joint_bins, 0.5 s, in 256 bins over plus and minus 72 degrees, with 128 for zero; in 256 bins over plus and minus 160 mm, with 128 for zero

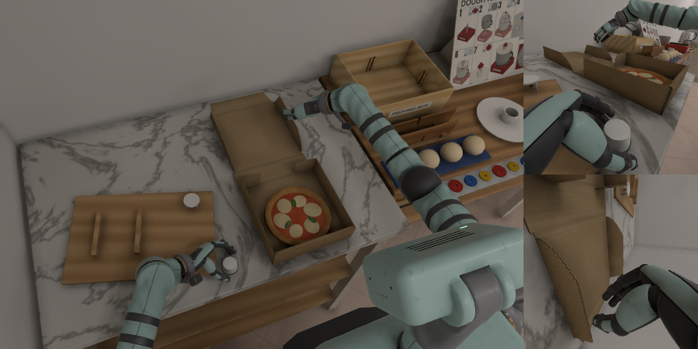R joints 72 26 -19 38 93 -67 -86, 755 -158 85, 67 1 -74, -1 100 1, 21, tips 12 22 105, 18 56 105, 4 57 105. L joints 16 52 -16 111 116 -66 25, 402 166 18, -38 -67 -64, -87 50 0, 58, tips 12 -4 105, 18 -74 105, 3 -74 106. Torso joints 221. Base. Camera 35 320 1009, 49 -28 -83, -37 -92 9

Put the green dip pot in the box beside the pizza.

128 128 128 128 128 128 128 68 128 128 128 128 128 128 128 128 128 128 128 128 128 128 128 128 101 128 117 128 128 139 128 128 140 128 128 128 128 128
